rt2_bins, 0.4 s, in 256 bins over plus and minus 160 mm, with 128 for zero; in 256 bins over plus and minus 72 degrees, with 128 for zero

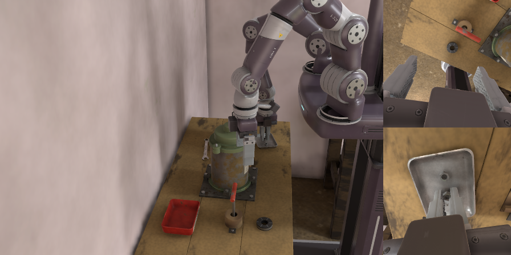R 252 -289 767, -1 0 -100, 98 22 -1, 12. L 346 319 1073, -1 0 -100, 21 -98 0, 94. Base. Camera 355 1351 1728, 12 -87 -48, -99 -11 -5

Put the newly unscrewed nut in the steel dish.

0 128 128 121 128 128 128 254 128 128 128 128 128 128 0 128 128 128
